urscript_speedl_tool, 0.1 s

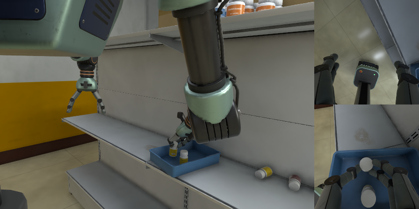R 90 332 855, -32 78 54, 85 -1 52, 19, tips 0 -20 145, 12 20 147, -12 12 146. L -317 198 910, -5 100 -1, 98 5 17, 126, tips 0 75 145, 12 -74 147, -12 -74 147. Camera 1085, 0 18 98, 100 -2 0

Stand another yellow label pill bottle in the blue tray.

speedl(in_tool([-0.022, -0.001, 0.029, -0.05, -0.26, -0.05]), a=5) # right
rq_move(246) # right
set_thumb([0.000, 0.000, 0.000]) # right
set_index([0.000, 0.000, 0.000]) # right
set_middle([0.000, 0.000, 0.000]) # right
speedl(in_tool([0.000, 0.000, 0.000, 0.00, 0.00, 0.00]), a=5) # left
rq_move(0) # left
set_thumb([0.000, 0.000, 0.000]) # left
set_index([0.000, 0.000, 0.000]) # left
set_middle([0.000, 0.000, 0.000]) # left
